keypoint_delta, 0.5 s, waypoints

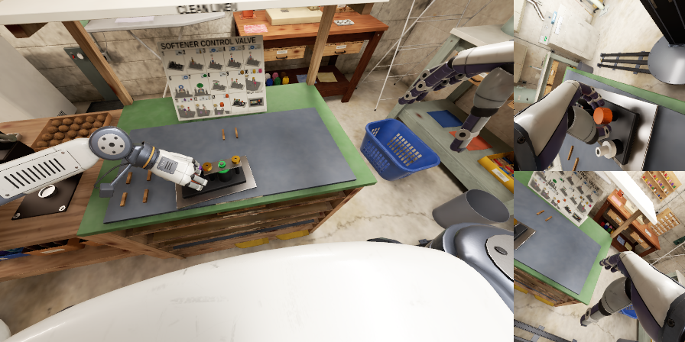R 294 193 231, 0 100 0, -19 0 98, 96, tips 15 -12 123, 21 106 124, 4 106 125, -13 107 122, -28 104 102. L -201 468 265, 11 95 31, -94 -1 35, 38, tips 15 -20 124, 23 -73 125, 6 -73 125, -10 -39 63, -21 -39 58. Base. Head -11 57. Camera 1388, 0 84 55, 100 0 0

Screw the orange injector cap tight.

R500500500 L506499497492500496489499517t500500500i500499500m500500500r500499503l500500500 B500500500 E501500
